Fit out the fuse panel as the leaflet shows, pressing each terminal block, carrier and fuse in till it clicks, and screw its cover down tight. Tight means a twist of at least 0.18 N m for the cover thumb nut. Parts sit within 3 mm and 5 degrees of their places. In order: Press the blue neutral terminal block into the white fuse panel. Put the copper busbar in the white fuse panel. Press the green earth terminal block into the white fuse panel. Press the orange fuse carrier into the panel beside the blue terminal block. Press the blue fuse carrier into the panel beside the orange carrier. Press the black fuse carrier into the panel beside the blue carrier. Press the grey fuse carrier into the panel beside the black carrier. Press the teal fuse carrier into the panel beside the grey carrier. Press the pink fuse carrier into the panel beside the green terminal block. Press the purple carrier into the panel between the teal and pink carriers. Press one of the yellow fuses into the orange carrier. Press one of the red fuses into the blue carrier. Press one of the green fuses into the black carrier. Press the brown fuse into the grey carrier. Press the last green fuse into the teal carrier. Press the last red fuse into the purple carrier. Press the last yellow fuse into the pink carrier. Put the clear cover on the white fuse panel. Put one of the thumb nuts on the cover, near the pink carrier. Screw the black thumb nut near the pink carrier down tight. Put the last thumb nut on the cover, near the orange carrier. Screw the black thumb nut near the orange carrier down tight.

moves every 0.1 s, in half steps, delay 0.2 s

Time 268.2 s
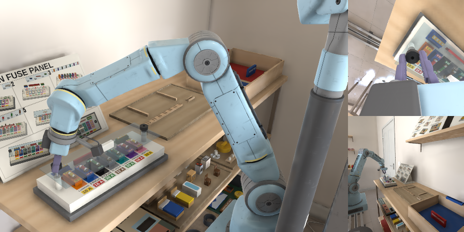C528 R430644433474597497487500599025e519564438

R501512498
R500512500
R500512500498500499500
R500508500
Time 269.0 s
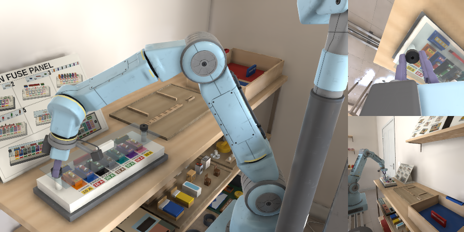C528 R430648433474597496487500599025e518565439

R498500499500520500500
R498500499500524500500
R498500501500526500500
R498500501500526500500
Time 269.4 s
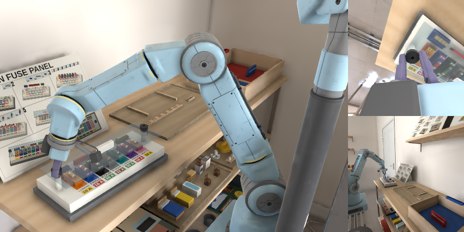C528 R429648433474597499497500600025e518565437

R498500499500520500500
R500500500500514500500
hold
hold
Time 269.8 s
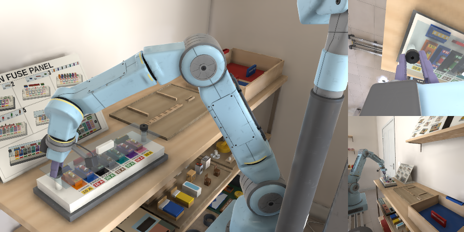C528 R429648433474597503514500599025e517566434

R500500500500500500513
hold
hold
hold
hold
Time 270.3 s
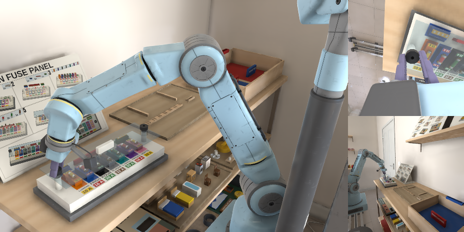C528 R429648433475597504516500599025e517566434

hold
R500500500501500498500
R501500496500500494500
R500498494497500487500
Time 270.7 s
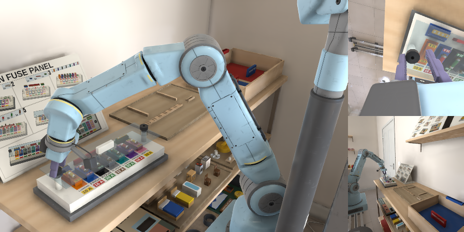C528 R429648433475597504516500599038e517566434

R500498494496500476500
R499500496494500469500
R499502498495500474500
R500502500497500481500
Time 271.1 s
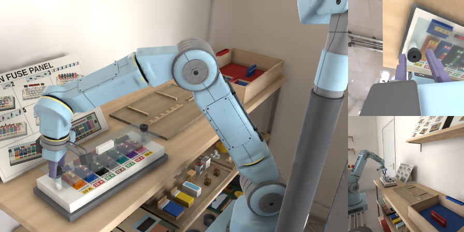C528 R429648432491600501516500599038e511569434

R502502501499500489500
hold
hold
hold
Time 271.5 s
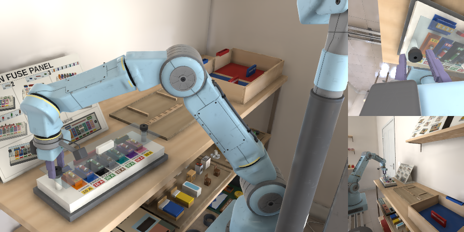C528 R429648432500600500516500599038e507572435

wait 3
R499500502500492500500
R506502502500452500500
R514502502500410500500
R516500502500394500500
R515498504500394500500
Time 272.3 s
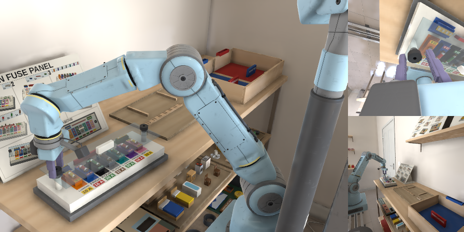C528 R430648432501600500490500600038e508571437

R512498508500394500500
R511500512500392500500
R508502515500394500500
R506500516500398500500e504498522
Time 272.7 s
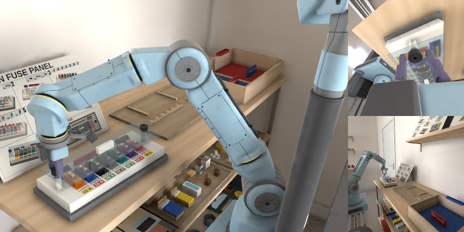C528 R433648433501600500421500561038e510570443

R502500515500398500500
R498500514500398500500
R496500515500396500500
R494500515500396500500
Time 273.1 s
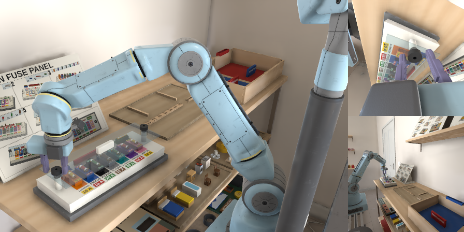C528 R434648436500600500401500487038e511570449

R492500512500396500500
R489500509501400498500
R488500507501404498500
R489500501500440500500
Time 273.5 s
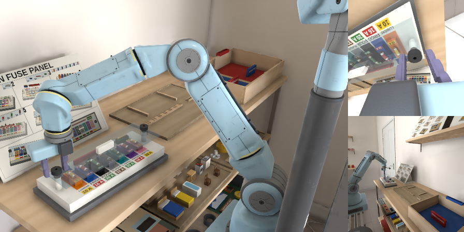C528 R432648439500600500439500421038e509573455

R495500495500482500462
R498500493
hold
hold
